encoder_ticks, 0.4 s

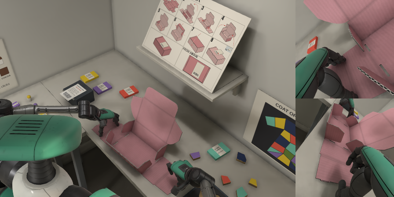R joints 98 74 -109 109 122 -34 -55, 469 -205 844, 8 16 -98, 40 90 18, 24, tips 16 19 107, 16 73 108, 6 44 74, -10 40 66, -21 39 60. L joints 68 60 -76 108 46 -54 47, 546 210 816, 1 -1 -100, -98 18 -1, 86, tips 14 4 124, 20 -95 127, 4 -98 125, -12 -99 122, -27 -99 105. Torso joints 223. Base. Camera -201 -534 1972, 60 42 -68, 57 -82 0
3158,2890,804,3289,3436,1662,1419,24,16,19,107,16,73,108,6,44,74,-10,40,66,-21,39,60,2824,2735,1185,3273,2566,1438,2581,86,14,4,124,20,-95,127,4,-98,125,-12,-99,122,-27,-99,105,223,0,0,2048

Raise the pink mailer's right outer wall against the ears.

3136,2877,803,3276,3438,1682,1408,22,17,20,106,16,72,108,6,43,74,-10,40,66,-21,38,60,2817,2732,1179,3266,2562,1444,2582,73,15,-7,126,21,-98,127,4,-95,125,-12,-99,122,-27,-99,105,222,0,0,2048
